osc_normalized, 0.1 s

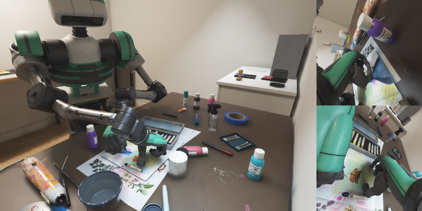R 591 57 7, 0 2 -100, -25 97 1, 36, tips 14 12 112, 15 83 114, 6 43 74, -10 41 66, -22 39 60. L 501 -18 10, 36 13 -92, -34 94 0, 0, tips 18 -40 106, 20 -52 108, 7 -45 63, -11 -43 56, -22 -42 51. Base. Camera 1008 -202 406, -76 53 -37, 57 82 0

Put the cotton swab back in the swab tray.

[0.000, 0.000, 0.000, 0.000, 0.000, 0.000, 0.17, 0.005, -0.007, 0.002, 0.000, 0.000, 0.000, 0.000, 0.000, 0.000, 0.000, 0.000, 0.000, 0.000, 0.000, 0.000, -0.004, 0.002, 0.025, -0.006, 0.001, -0.035, 1.00, 0.000, 0.000, 0.000, 0.000, 0.000, 0.000, 0.000, 0.000, 0.000, 0.000, 0.000, 0.000, 0.000, 0.000, 0.000, 0.000, 0.000, 0.000]
